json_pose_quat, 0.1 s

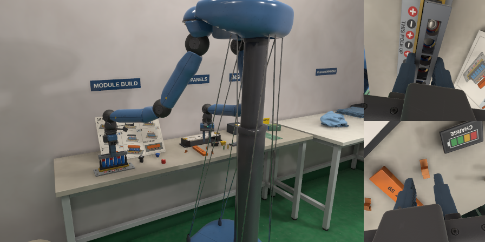R 300 -205 63, 0 0 -100, -79 -62 0, 29. L 539 409 97, 0 0 -100, 92 -40 0, 27. Base. Camera -651 1222 645, 62 -75 -25, -77 -63 -1
{"right": {"position": [0.300, -0.205, 0.063], "rotation": [0.001, -0.899, 0.439, -0.002], "gripper": 0.029}, "left": {"position": [0.539, 0.409, 0.097], "rotation": [0.001, -0.837, -0.547, 0.000], "gripper": 0.027}, "base": [0.000, 0.000, 0.000]}

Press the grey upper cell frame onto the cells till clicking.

{"right": {"position": [0.300, -0.206, 0.063], "rotation": [0.000, -0.899, 0.439, -0.003]}, "left": {"position": [0.540, 0.409, 0.093], "rotation": [-0.001, -0.835, -0.551, 0.004], "gripper": 0.018}}
